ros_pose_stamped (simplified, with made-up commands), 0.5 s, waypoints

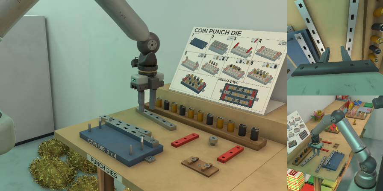R 545 -197 74, -1 0 -100, 99 -12 -1, 36. Base. Camera -116 -861 405, 67 69 -29, 72 -69 1
pose: {position: {x: 0.5451, y: -0.1970, z: 0.0737}, orientation: {x: -0.749, y: -0.663, z: 0.001, w: 0.003}}
gripper: {position: 0.0357}
base: {forward: 0.0000, left: 0.0000, turn_left: 0.000}

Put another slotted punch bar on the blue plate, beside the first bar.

pose: {position: {x: 0.6082, y: -0.1745, z: 0.0543}, orientation: {x: -0.768, y: -0.640, z: 0.000, w: 0.001}}
base: {forward: 0.0000, left: 0.0004, turn_left: 0.000}
